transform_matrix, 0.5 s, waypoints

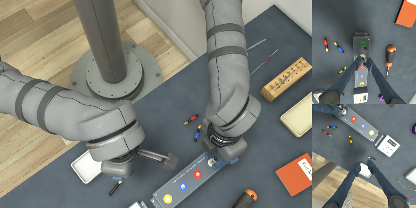R 660 -164 156, 0 0 -100, 80 -60 0, 22. L 740 33 69, 16 -5 -99, 99 3 16, 14. Camera 801 -167 821, -33 18 -93, 48 88 0
right matrix: 0.601 0.799 0.002 0.660 0.799 -0.601 -0.002 -0.164 -0.001 0.003 -1.000 0.156; gripper: 0.022
left matrix: -0.022 0.986 0.163 0.740 0.999 0.029 -0.046 0.033 -0.050 0.162 -0.985 0.069; gripper: 0.014

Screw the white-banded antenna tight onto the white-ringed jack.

right matrix: 0.601 0.799 0.002 0.660 0.799 -0.601 -0.002 -0.165 -0.001 0.003 -1.000 0.156
left matrix: -0.293 0.942 0.163 0.740 0.951 0.304 -0.047 0.033 -0.094 0.141 -0.985 0.070; gripper: 0.000
